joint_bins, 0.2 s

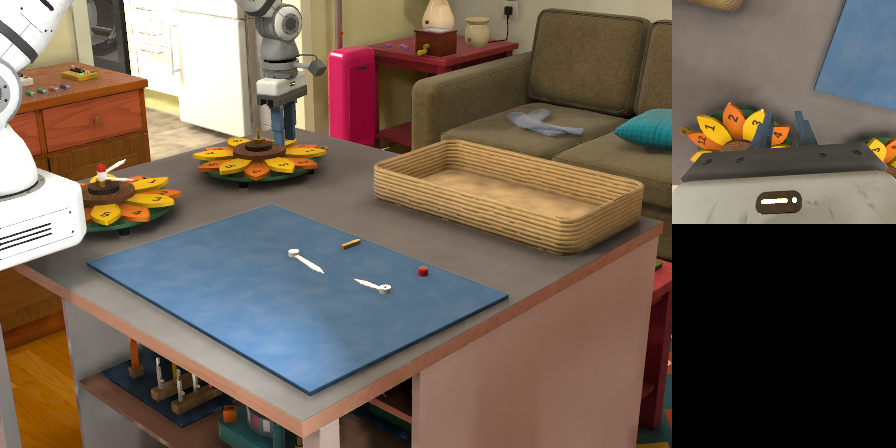R joints 8 41 95 0 43 68, 632 -77 126, 1 0 -100, -97 -25 0, 30. Torso joints 546. Base. Camera -577 -1378 625, 67 65 -36, 69 -73 -2

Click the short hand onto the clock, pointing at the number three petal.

144 124 137 128 124 116 70 128 128 128 128
